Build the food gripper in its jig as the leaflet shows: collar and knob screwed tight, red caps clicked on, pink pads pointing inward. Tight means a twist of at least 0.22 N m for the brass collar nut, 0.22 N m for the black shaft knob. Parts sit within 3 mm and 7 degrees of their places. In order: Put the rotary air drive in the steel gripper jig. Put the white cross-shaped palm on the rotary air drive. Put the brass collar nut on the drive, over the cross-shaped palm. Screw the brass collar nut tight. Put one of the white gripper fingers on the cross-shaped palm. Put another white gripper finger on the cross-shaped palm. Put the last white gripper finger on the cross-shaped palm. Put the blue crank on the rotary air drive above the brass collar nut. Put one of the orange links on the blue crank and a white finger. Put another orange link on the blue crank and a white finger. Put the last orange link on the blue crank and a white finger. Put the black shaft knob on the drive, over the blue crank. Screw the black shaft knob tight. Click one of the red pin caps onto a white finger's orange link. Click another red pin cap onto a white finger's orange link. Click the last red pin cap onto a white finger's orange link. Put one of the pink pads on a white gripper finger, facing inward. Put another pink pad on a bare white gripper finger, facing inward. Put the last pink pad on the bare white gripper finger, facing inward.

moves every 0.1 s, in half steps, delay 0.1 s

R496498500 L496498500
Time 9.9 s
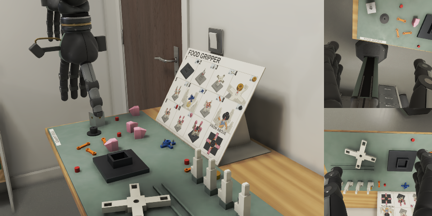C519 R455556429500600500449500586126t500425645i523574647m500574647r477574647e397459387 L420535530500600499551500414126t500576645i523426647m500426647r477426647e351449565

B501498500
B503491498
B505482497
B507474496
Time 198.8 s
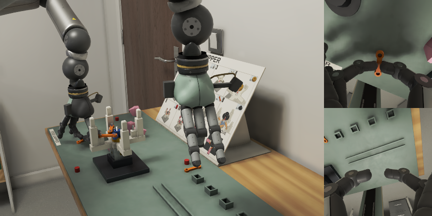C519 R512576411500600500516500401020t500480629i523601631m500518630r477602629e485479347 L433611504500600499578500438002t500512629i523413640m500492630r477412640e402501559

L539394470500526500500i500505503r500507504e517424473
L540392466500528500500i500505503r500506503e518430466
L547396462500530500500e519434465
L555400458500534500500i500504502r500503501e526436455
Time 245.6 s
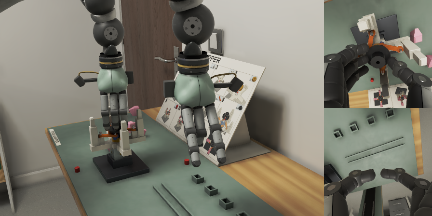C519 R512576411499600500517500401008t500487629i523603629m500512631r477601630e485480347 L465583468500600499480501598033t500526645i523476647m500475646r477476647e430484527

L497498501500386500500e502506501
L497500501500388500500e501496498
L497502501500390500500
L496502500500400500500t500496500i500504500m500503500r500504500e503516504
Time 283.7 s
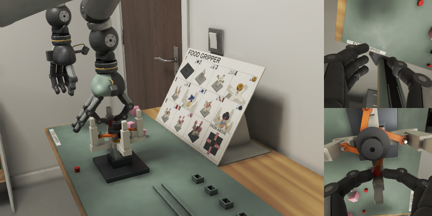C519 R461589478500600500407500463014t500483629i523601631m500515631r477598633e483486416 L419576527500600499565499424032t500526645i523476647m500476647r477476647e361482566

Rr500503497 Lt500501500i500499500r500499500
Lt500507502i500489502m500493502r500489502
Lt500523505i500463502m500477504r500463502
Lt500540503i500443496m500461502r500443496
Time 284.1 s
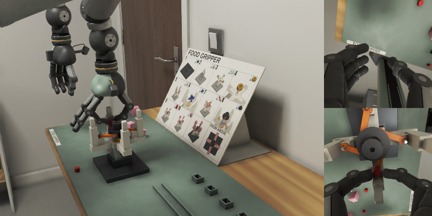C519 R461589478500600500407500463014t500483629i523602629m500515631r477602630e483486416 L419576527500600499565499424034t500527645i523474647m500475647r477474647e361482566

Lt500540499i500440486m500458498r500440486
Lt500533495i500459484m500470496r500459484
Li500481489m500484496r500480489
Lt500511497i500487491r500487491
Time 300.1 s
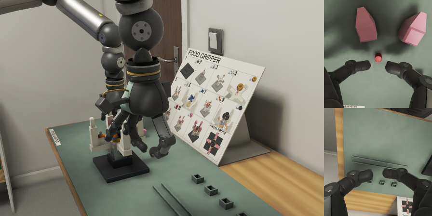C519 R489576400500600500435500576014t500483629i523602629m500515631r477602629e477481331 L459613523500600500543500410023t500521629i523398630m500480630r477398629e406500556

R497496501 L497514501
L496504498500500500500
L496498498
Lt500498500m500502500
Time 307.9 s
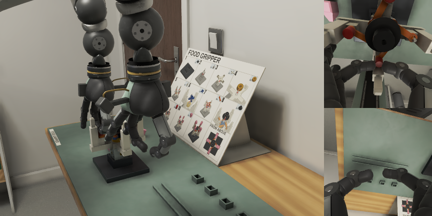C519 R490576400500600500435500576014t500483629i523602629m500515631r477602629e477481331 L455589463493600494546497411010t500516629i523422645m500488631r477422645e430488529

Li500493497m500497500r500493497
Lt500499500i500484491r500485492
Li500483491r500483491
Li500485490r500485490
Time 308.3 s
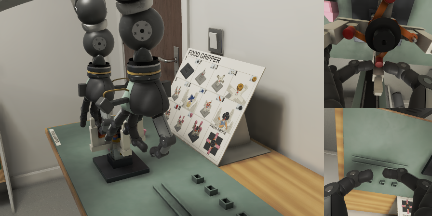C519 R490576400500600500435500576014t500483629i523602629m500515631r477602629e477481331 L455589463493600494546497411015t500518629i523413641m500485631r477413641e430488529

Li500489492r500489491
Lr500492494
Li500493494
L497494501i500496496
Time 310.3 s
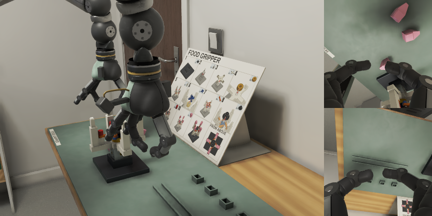C519 R490576400500600500435500576014t500483629i523602629m500515631r477602629e477481331 L454589521499600498598500480022t500521629i523397629m500481631r477398629e399487558

L495554610503450499500
L495554610502450501500
L495556610502450501500
L496550602501454498500
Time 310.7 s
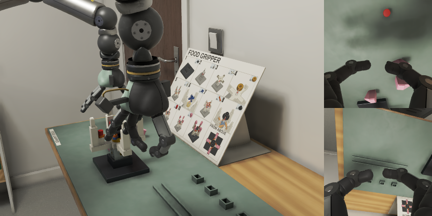C519 R489575400500600500435500576014t500483629i523602629m500515631r477602629e477481331 L453602546499600498598501519022t500521629i523397629m500481631r477398629e390496564

L496540580501464498500
L496530556503476499500
L499516526503488499500
L500504504
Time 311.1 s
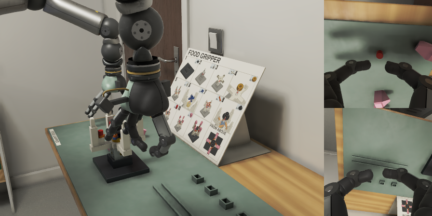C519 R489575400500600500435500576014t500483629i523602629m500515631r477602629e477481331 L453611562500600498591501542022t500521629i523397629m500481631r477398629e388503566

L499500497
L497500496500500500500
L498498499
hold
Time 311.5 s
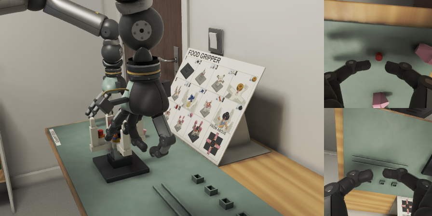C519 R489575400500600500435500576014t500483629i523602629m500515631r477602629e477481331 L453611562500600499591501542022t500521629i523397629m500481631r477398629e388503566

L498498499
hold
hold
hold
L499498497
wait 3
L496510498
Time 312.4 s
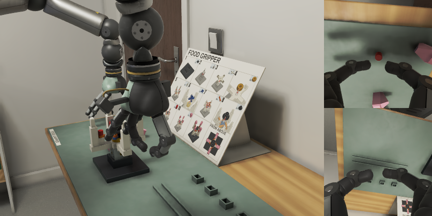C519 R489575400500600500435500576014t500483629i523602629m500515631r477602629e477481331 L453611562500600499591501542022t500521629i523397629m500481631r477398629e388503566

L496522498503500499500
L496526498
L498522499
L498512499
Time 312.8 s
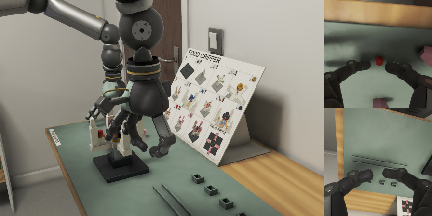C519 R489575400500600500435500576014t500483629i523602629m500515631r477602629e477481331 L453616562500600500591500542022t500521629i523397629m500481631r477398629e389505565

hold
hold
Lt500497500m500502500
Lt500494500m500506500
Lt500494500
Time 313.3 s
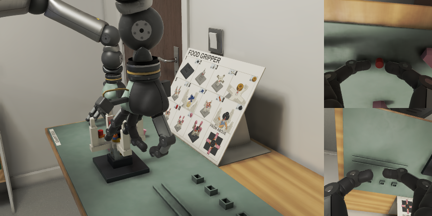C519 R489575400500600500435500576014t500483629i523602629m500515631r477602629e477481331 L453617562500600500591500542020t500520629i523397629m500481631r477398629e389506565

Lm500506500
Lt500497500m500506500
Lt500497500m500503500
Lt500497497i500502502m500508495r500502502
Lt500492493i500506505m500516488r500506505
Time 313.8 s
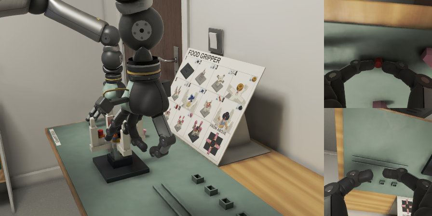C519 R489575400500600500435500576014t500483629i523602629m500515631r477602629e477481331 L453617562500600500591500542010t500515630i523397629m500487632r477398629e389506565

Lt500488490m500522483
Li500506505m500521485r500506505
Lt500486492i500506505m500522486r500506505
Li500507505r500507505
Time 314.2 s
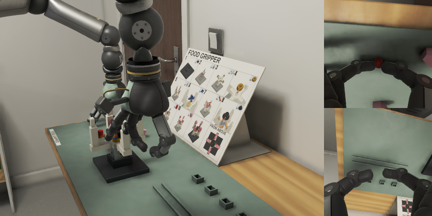C519 R489575400500600500435500576014t500483629i523602629m500515631r477602629e477481331 L453617562500600500591500542008t500514628i523403634m500489630r477403634e389506565

Li500507505m500522485r500507505
L498496499i500507504r500507504
L499476497i500507504r500507504
L501454487500498500500i500507504r500507504
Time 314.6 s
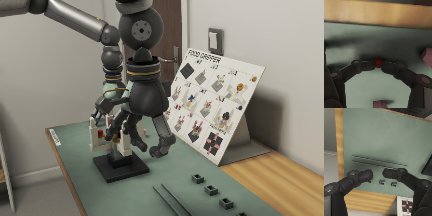C519 R489575400500600500435500576014t500483629i523602629m500515631r477602629e477481331 L453616562500600500591500542007t500514629i523410639m500489631r477410639e389506565

L507442452i500507504r500507504e507468494
L513440416i500506503r500506503
L518440396500498500500
L519442389
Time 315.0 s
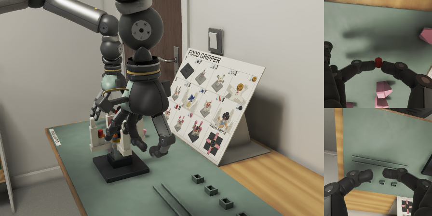C519 R489575400500600500435500576014t500483629i523602629m500515631r477602629e477481331 L454605552500600500590500543007t500514629i523418643m500489631r477418644e389500565

L520444388i500503501r500503501
L519444389e552468469
L516444390498498499500e554450459
L518442391e555444453
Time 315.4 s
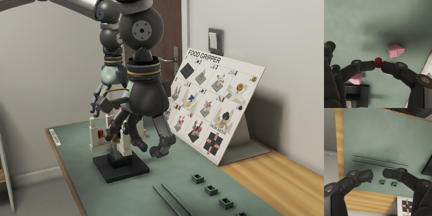C519 R490576400500600500435500576014t500483629i523602629m500515631r477602629e477481331 L459593527500600500590500544007t500514629i523422645m500489631r477422645e398494560

L518444391499498502500
L519444390499498502500e559456441
L517446389498498499500e553448434
L517446389498498499500e552456432
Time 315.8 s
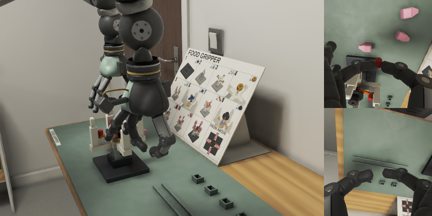C519 R489576400500600500435500576014t500483629i523602629m500515631r477602629e477481331 L463581503500600499589501546007t500514629i523423645m500489631r477423645e410483548

L517454389e554470428
L519464385500498500500
L518482382
L516496390498498499500
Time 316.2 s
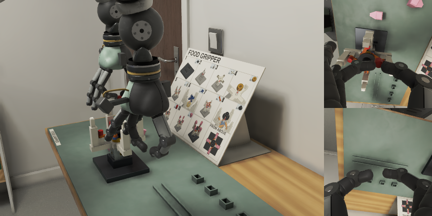C519 R489576400500600500435500576014t500483629i523602629m500515631r477602629e477481331 L467571478500600500588500547007t500514629i523423645m500489631r477423645e422475532

L511508417
L507520448
L501536478
L497548496
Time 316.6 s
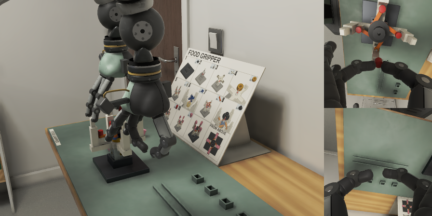C519 R490576400500600500435500576014t500483629i523602629m500515631r477602629e477481332 L470573459499600499588501548007t500514629i523423645m500489631r477423645e432477518

L496546503
L497538501
L496520498
L496508500
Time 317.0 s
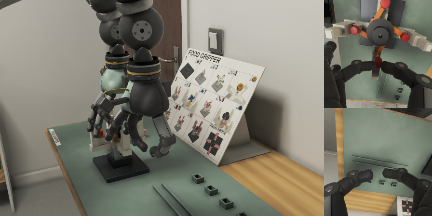C519 R490576400500600500435500576014t500483629i523602629m500515631r477602629e477481332 L470583458500600499588501548007t500514629i523423645m500489631r477423645e434483518

hold
hold
hold
hold
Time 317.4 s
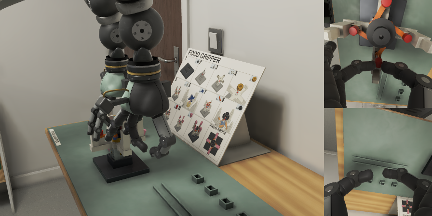C519 R490576400500600500435500576014t500483629i523602629m500515631r477602629e477481332 L470584458500600499588501548007t500514629i523423645m500489631r477423645e435484518

hold
L496500503
hold
hold
L497498501
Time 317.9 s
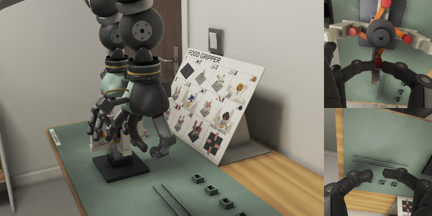C519 R490576400500600500435500576014t500483629i523602629m500515631r477602629e477481332 L470584458500600499588501548007t500514629i523423645m500489631r477423645e435484518

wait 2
L497504496
L496510494
L495510496503500499500
L498508499
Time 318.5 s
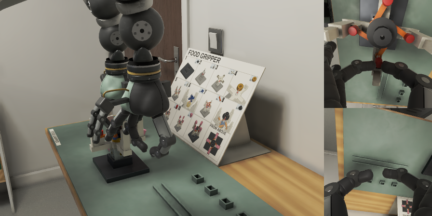C519 R490576400500600500435500576014t500483629i523602629m500515631r477602629e477481332 L470585457500600499588501548007t500514629i523423645m500489631r477423645e435485517

L497510501
L497516501e504506497
L497516501498500499500
L497516501
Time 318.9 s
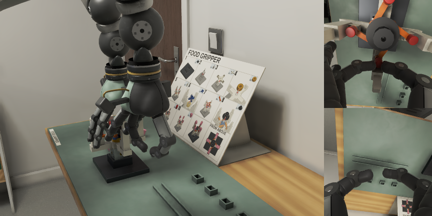C519 R490576400500600500435500576014t500483629i523602629m500515631r477602629e477481332 L470589457500600500588500548007t500514629i523423645m500489631r477423645e436486516

hold
hold
hold
L496500503
L496494503
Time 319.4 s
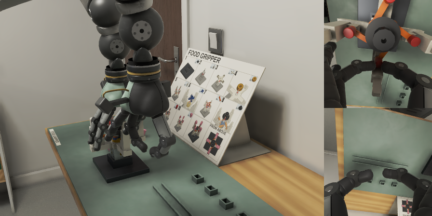C519 R490576400500600500435500576014t500483629i523602629m500515631r477602629e477481332 L470590457501600499588500548007t500514629i523423645m500489630r477423645e436487516

L497490501
L497488501
L496490500
hold
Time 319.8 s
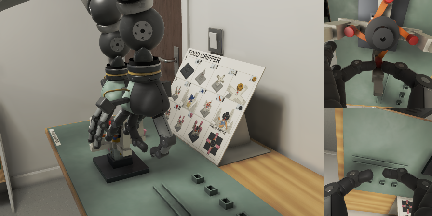C519 R490576400500600500435500576014t500483629i523602629m500515631r477602629e477481332 L470588457500600499588500548007t500514629i523423645m500489631r477423645e436486516

hold
L497496501
hold
Lt500486490
hold
L497502501
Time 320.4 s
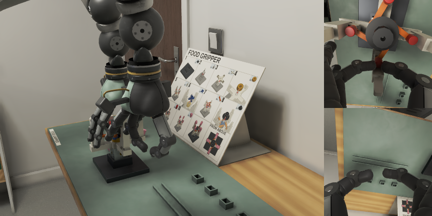C519 R490576400500600500435500576014t500483629i523602629m500515631r477602629e477481332 L470588457500600499588500548007t500514629i523423645m500489631r477423645e436486516

L497506501t500489492m500517489
Lt500496498m500506497
Lt500501500m500500501
L497500501m500499500
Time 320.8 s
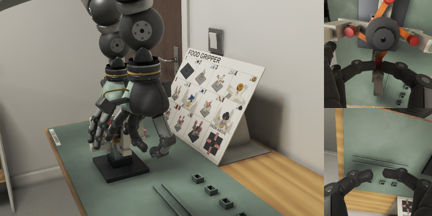C519 R490576400500600500435500576014t500483629i523602629m500515631r477602629e477481331 L470589457500600499588500548007t500514629i523423645m500489631r477423645e436487516

Lt500501500
Lt500502500m500498499
Lt500504500m500497500
hold
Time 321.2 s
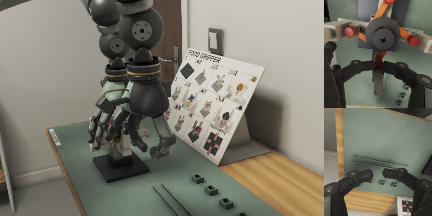C519 R490576400500600500435500576014t500483629i523602629m500515631r477602629e477481332 L470589457500600499588500548010t500516629i523423645m500488631r477423645e436487516

Lt500501500i500497499r500497499
Li500490495m500499500r500490495
Li500486492r500484491
Lt500499500i500486492r500484491
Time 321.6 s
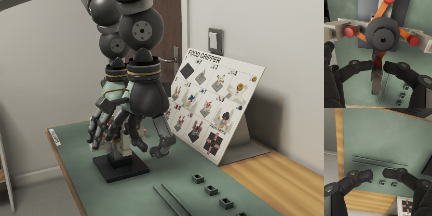C519 R490576400500600500435500576014t500483629i523602629m500515631r477602629e477481332 L470589457500600499588500548015t500518629i523417643m500485631r477417643e436487516

Li500487491r500485490
Li500490493r500490492
Li500491493r500494494
L497496501r500497497
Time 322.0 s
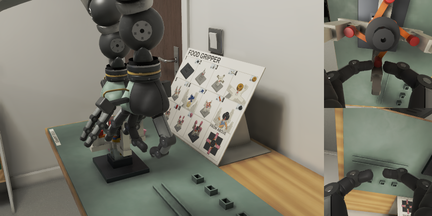C519 R490576400500600500435500576014t500483629i523602629m500515631r477602629e477481332 L470589457500600499588500548014t500517629i523403633m500485631r477401632e436487516

L497482501
L497466501
L497450501i500499499
L496442500
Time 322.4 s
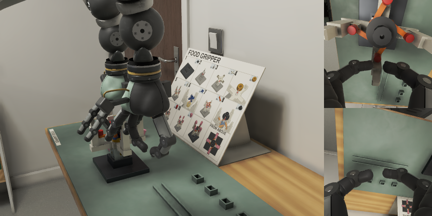C519 R490576400500600500435500576014t500483629i523602629m500515631r477602629e477481332 L470584457500600499588500548014t500517629i523398630m500485631r477402633e435484517

L495450502
L497464501
L497482501
hold
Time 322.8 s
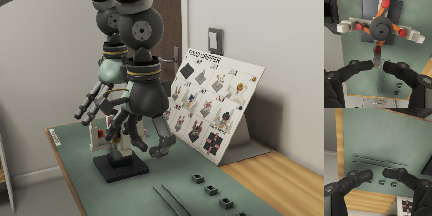C519 R490576400500600500435500576014t500483629i523602629m500515631r477602629e477481332 L470575457500600499588500548014t500517629i523397629m500485631r477401633e433479517

hold
hold
Lt500506507m500493506
Lt500524516m500475515
Lt500543518m500459517
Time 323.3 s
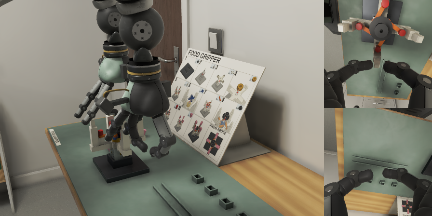C519 R490576400500600500435500576014t500483629i523602629m500515631r477602629e477481332 L470575457500600499588500548019t500519632i523397629m500482634r477401633e433478517

Lt500550511m500453510
Lt500540502m500466502
Lm500477498
Lt500512497m500489498
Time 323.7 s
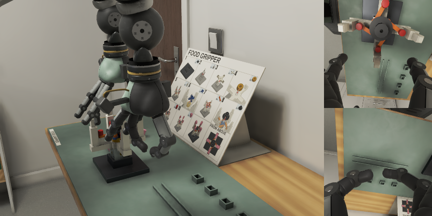C519 R490576400500600500435500576014t500483629i523602629m500515631r477602629e477481332 L470575457500600499588500548116t500568647i523397629m500434648r477401633e433478517

hold
L498496504500498500500t500500499m500501499r500496496
L499486517499492502500t500495500m500505500e490488506
L501476536499484502500t500491500m500509500e479470517
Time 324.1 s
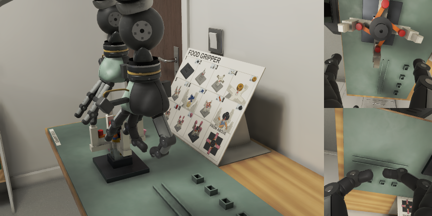C519 R490576400500600500435500576014t500483629i523602629m500515631r477602629e477481332 L470574458500600499587500549126t500574645i523397629m500428647r477401633e433478517

L502480567500470500500t500490500m500510500e468472536
L502492594500456500500t500490500m500511500e465492556
L504504610500450500500t500492499m500511499e464510567
L505508615500446500500t500493499m500511499e462516566
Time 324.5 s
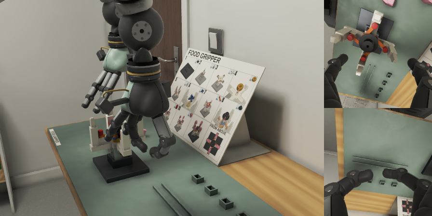C519 R489575400500600500435500576014t500483629i523602629m500515631r477602629e477481332 L471571474500600499572501570105t500563646i523397629m500440647r477402633e426474525

L505512613500446500500t500494500m500511500e463520560
L504514610502448501500t500494500m500511500e464520554
L504514610502448501500t500493500m500511500e466520548
L503522607502448501500t500492500m500512500
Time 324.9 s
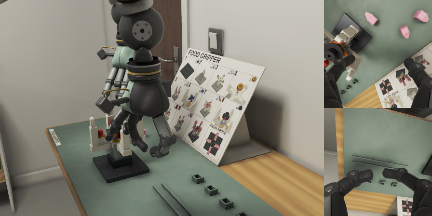C519 R490576400500600500435500576014t500483629i523602629m500515631r477602629e477481331 L473574499499600499538501592086t500556645i523397629m500453646r477402633e418478539

L502552580501462498500t500491500m500512500
L501584554501476498500t500491500m500512500
L500598538503482499500t500491500m500512500
L500596529502486501500t500491500m500505500
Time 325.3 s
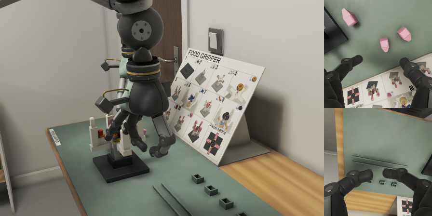C519 R489575400500600500435500576014t500483629i523602629m500515631r477602629e477481331 L474588515500600499512501599063t500548645i523397629m500466646r477402633e414486547

L498574519500490500500t500491500m500505500
L497552512501494498500t500491500
L497526505t500490500
Lm500501500
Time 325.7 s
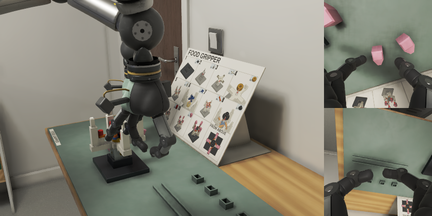C519 R490576400500600500435500576014t500483629i523602629m500515631r477602629e477481331 L475603519499600499505501600048t500538645i523397629m500472646r477402633e416497549

Lt500494499i500502502m500511498r500497497
Lt500499499i500499500m500501500r500496496
Lt500497499m500499500
Lt500496500
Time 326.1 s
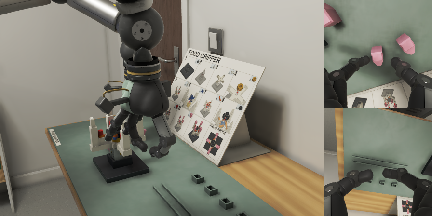C519 R490576400500600500435500576014t500483629i523602629m500515631r477602629e477481331 L475603519500600499505501600037t500532645i523397629m500477646r477402634e416498549

L498508499500496500500
L499524497498492499500
L500534496498492499500
L499532497
